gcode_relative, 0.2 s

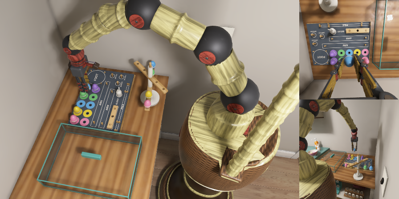R 711 -31 201, -1 0 -100, -21 98 0, 34. Base. Camera 147 593 1236, 19 -53 -83, -93 -35 1

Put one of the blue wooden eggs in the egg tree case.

G91 G1 X6.8 Y3.1 Z-46.6 A0.0 B-0.1 C-0.2 S23.9
